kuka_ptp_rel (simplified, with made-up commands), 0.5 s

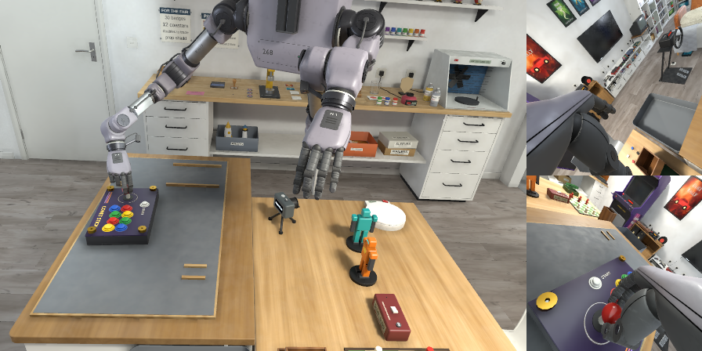R joints -15 46 84 83 -53 -69, 330 -478 977, -2 0 -100, 68 74 -1, 28, tips 15 26 124, 22 69 125, 5 69 125, -12 41 59, -27 39 53. L joints 40 -3 105 -3 -108 -1, 589 256 1362, 0 0 -100, -100 0 0, 96, tips 15 12 123, 26 -105 124, 5 -106 125, -16 -106 122, -40 -102 103. Torso joints 747. Base. Camera 1241 411 1723, -81 -32 -48, -40 91 7

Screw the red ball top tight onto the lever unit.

R: PTP_REL {A1 -9.78, A2 -9.40, A3 9.77, A4 -51.97, A5 18.38, A6 73.02}
R: GRIP(13.5)
L: PTP_REL {A1 -0.04, A2 -0.05, A3 0.03, A4 -0.03, A5 0.00, A6 0.00}
